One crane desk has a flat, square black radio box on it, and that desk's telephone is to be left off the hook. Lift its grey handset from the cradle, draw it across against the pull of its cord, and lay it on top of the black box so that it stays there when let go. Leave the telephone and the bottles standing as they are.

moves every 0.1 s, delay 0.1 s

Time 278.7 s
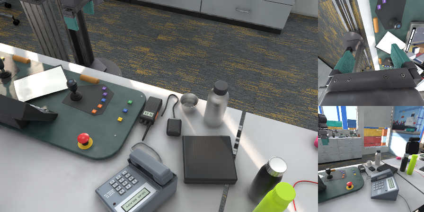C551 R431638459500600500464500407094e424589482

hold
B503500498
B511500494
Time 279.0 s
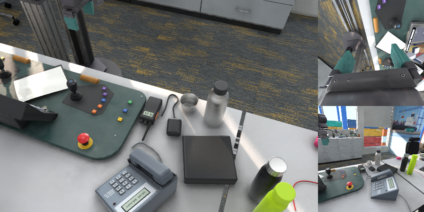C551 R431638458500600500464500407094e424589482

B522500488
B534500483
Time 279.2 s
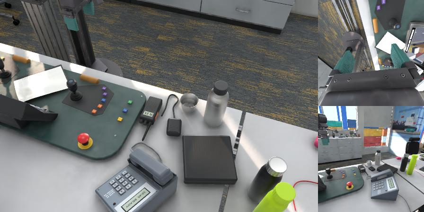C551 R432638457500600500463500407094e424589481

B544501477
B552502472
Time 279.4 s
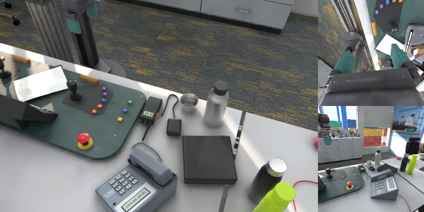C551 R436638453500600500460500408094e428589478

B557503469
B562505467
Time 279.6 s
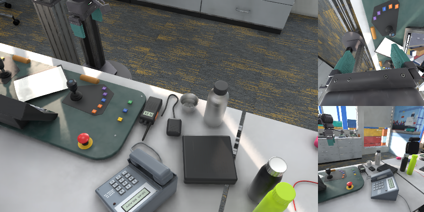C551 R441638446500600500456500410094e434589472

B565507466
B566508465
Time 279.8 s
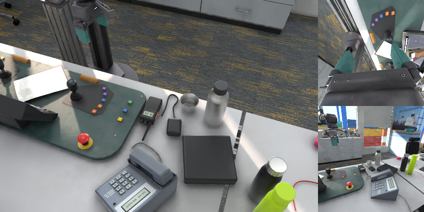C551 R447638439500600500452500413094e441589466

B564509465
B561511467
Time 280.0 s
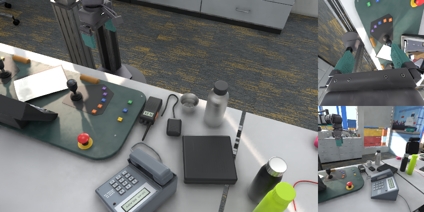C551 R453638432500600500447500415094e448589459

B555512470
B548512474
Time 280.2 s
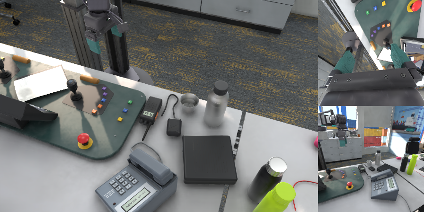C551 R459638427500600500443500418094e455589453

B539510478
B529508484
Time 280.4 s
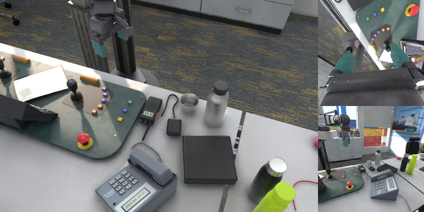C551 R463638422500600500440500420094e461589448

B519506489
B509502495
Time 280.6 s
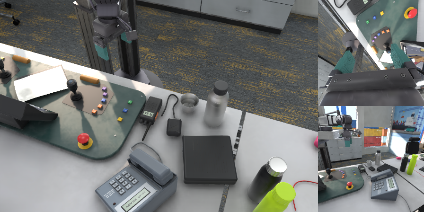C551 R465638420500600500438500422094e464589445

hold
hold
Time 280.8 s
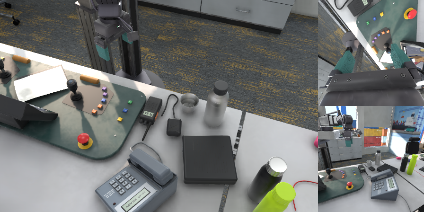C551 R466638419500600500438500422094e466589444

hold
hold
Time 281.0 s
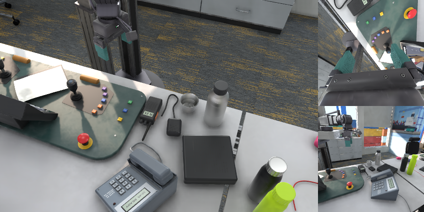C551 R465638420500600500438500422094e465589444

hold
hold
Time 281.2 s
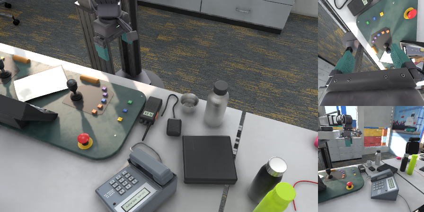C551 R465638419500600500438500422094e465589444

hold
hold
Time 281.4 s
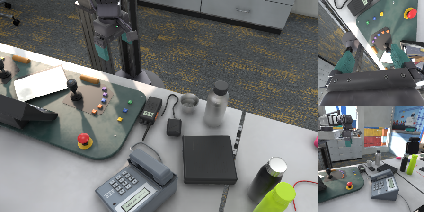C551 R466638419500600500438500422094e465589444

hold
R500501500
R500504500e500504500
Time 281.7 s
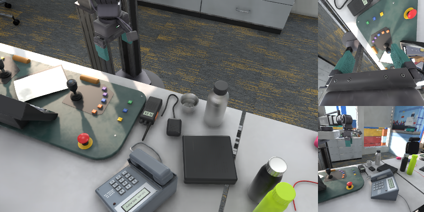C551 R466638419500600500438500422094e465589444

R500510500e500510500
R500517500e500517500
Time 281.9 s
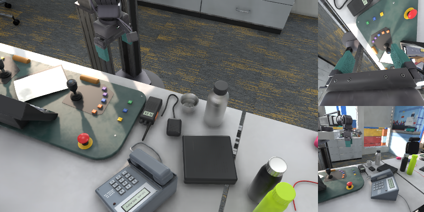C551 R466639419500600500438500422094e465590444

R500522500e500521500
R500527500e500522500
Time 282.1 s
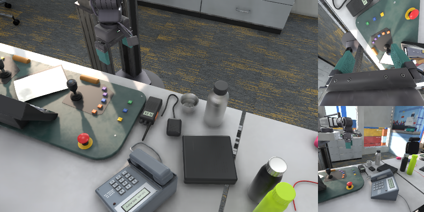C551 R466644419500600500438500422094e465594444

R500530500e500523500
R500530500e500522500
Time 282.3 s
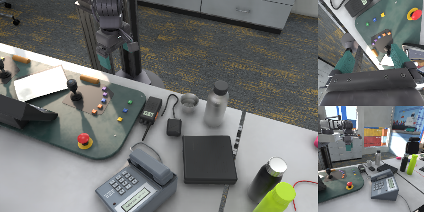C551 R466649419500600500438500422094e465599444

R500529500e500522500
R500529500e500522500
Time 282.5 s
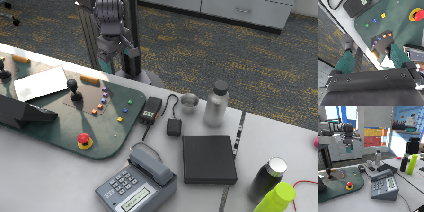C551 R466654419500600500438500422094e465604444

R500529500e500522500
R500528500e500522500
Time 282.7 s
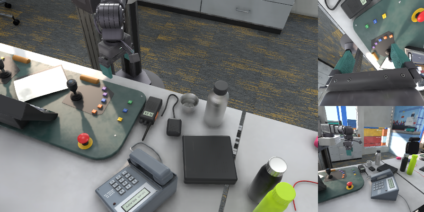C551 R466659419500600500438500422094e465609444

R500529500e500522500
R500529500e500522500
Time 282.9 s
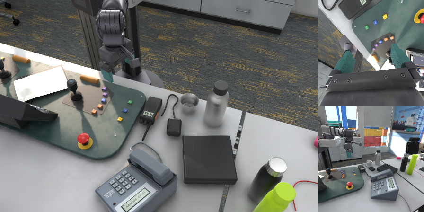C551 R466664419500600500438500422094e465614444

R500529500e500522500
R500529500e500522500
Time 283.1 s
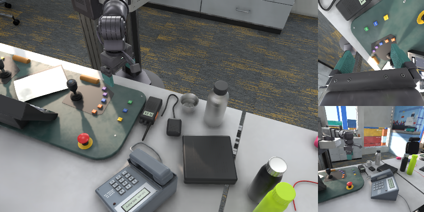C551 R466669419500600500438500422094e465619444

R500529500e500522500
R500528500e500522500
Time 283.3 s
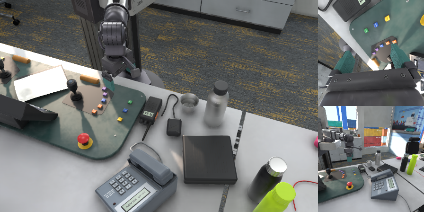C551 R466674419500600500438500422094e465624444

R500524500e500522500
R500518500e500518500
